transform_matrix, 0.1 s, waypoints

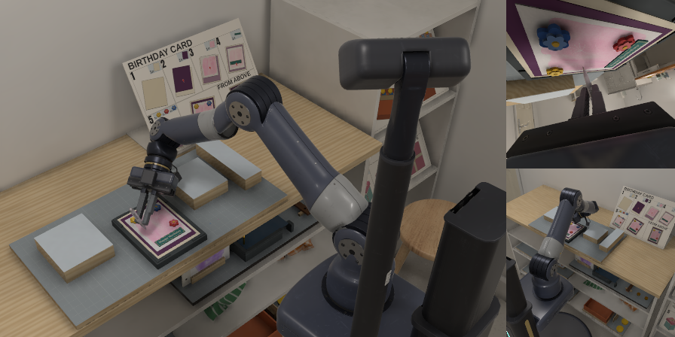R 533 241 86, -40 73 -55, -88 -48 0, 8. Base. Camera -430 838 1152, 54 -55 -64, -71 -70 0
matrix: 0.266 -0.875 -0.404 0.533 -0.479 -0.483 0.733 0.241 -0.836 -0.001 -0.548 0.086; gripper: 0.008
base: 0.000 0.000 0.000

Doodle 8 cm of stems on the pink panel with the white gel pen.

matrix: 0.265 -0.877 -0.400 0.544 -0.480 -0.480 0.734 0.242 -0.836 -0.003 -0.549 0.085; gripper: 0.000
